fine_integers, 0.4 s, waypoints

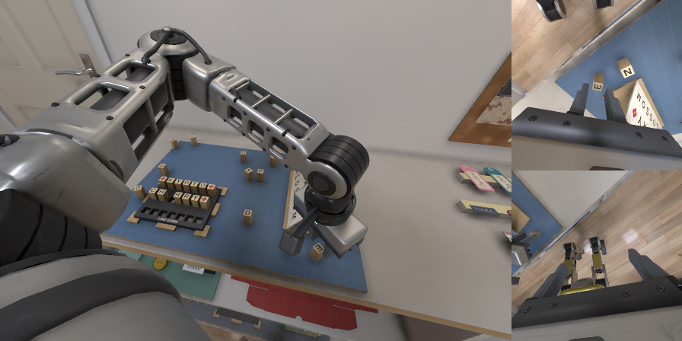R 290 -170 264, 0 0 -100, 0 -100 0, 110. L 348 73 73, 16 -7 -98, 41 91 0, 30. Base. Head 37 40. Camera 108 51 431, 61 46 -65, 60 -80 0
28969,-17020,26400,-31411,15,2,11000,34788,7308,7337,6156,29070,-562,2987,0,0,0,6481,7016

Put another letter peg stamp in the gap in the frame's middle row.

28968,-17022,26398,-31411,16,4,11000,34909,7411,4774,6134,29069,-563,2987,0,0,-2,6481,7015
